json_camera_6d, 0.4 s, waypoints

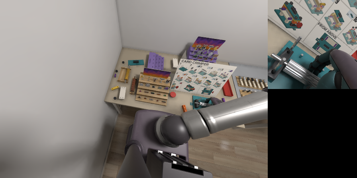R 626 135 857, -1 43 90, 19 -89 43, 21, tips 15 27 124, 23 64 125, 6 63 125, -10 43 56, -22 42 51. Base. Camera 881, 0 -43 -90
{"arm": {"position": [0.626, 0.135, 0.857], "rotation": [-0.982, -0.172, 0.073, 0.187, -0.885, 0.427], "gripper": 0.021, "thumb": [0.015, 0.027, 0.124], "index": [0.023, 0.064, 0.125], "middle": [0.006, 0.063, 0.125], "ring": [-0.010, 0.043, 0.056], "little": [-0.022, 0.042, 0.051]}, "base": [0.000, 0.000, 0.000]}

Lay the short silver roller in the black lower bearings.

{"arm": {"position": [0.626, 0.135, 0.857], "rotation": [-0.982, -0.172, 0.073, 0.187, -0.885, 0.427], "gripper": 0.028, "thumb": [0.015, 0.023, 0.124], "index": [0.023, 0.068, 0.126], "middle": [0.006, 0.068, 0.125], "ring": [-0.011, 0.043, 0.056], "little": [-0.022, 0.042, 0.051]}, "base": [0.000, 0.000, 0.000]}
